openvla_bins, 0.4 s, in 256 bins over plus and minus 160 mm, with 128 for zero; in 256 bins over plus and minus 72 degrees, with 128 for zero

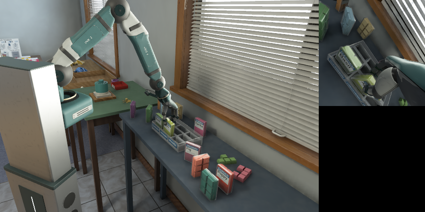R 49 87 1197, -10 98 16, 79 -2 62, 19, tips 15 27 124, 22 63 126, 4 60 125. Base. Camera 643, 2 -92 -39

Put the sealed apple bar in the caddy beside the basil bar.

129 128 128 128 128 128 75 126 108 132 129 145 132 127 140 130 128 128 128
